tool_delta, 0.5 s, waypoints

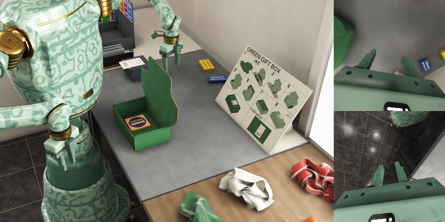R -330 914 974, 1 100 1, 50 -1 86, 32. L 14 918 1621, 0 100 -1, 64 1 76, 72. Base. Camera 1903, 0 59 81, 100 1 0

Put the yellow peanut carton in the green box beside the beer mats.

R500500500500500500500 L500500500500500500500 B502531417
